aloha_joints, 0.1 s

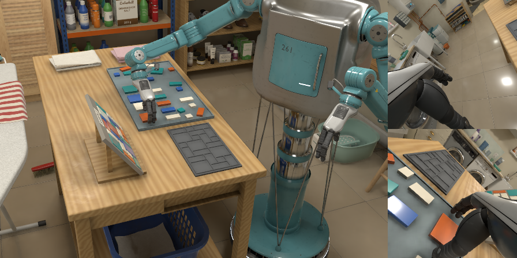R joints 17 52 -9 73 89 -73 -75, 424 -441 878, 0 0 -100, 50 86 0, 79, tips 15 0 124, 21 94 125, 4 94 125. L joints 5 28 -5 144 20 -104 26, 361 252 1006, -3 0 -100, -100 0 3, 96, tips 15 12 123, 21 -106 124, 4 -106 125. Torso joints 390. Base. Camera 1524 619 1782, -67 -51 -54, -62 78 3
[0.091, 0.487, -0.087, 2.514, 0.356, -1.814, 0.455, 1.00, 0.015, 0.012, 0.123, 0.021, -0.106, 0.124, 0.004, -0.106, 0.125, 0.296, 0.911, -0.155, 1.267, 1.549, -1.280, -1.308, 0.83, 0.015, 0.000, 0.124, 0.021, 0.094, 0.125, 0.004, 0.094, 0.125, 0.390, 0.000, 0.000, 0.000]

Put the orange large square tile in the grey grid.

[0.090, 0.487, -0.087, 2.514, 0.356, -1.814, 0.455, 1.00, 0.015, 0.012, 0.123, 0.021, -0.106, 0.124, 0.004, -0.106, 0.125, 0.299, 0.901, -0.160, 1.249, 1.544, -1.275, -1.324, 0.83, 0.015, 0.000, 0.124, 0.021, 0.094, 0.125, 0.004, 0.094, 0.125, 0.390, 0.000, 0.000, 0.000]
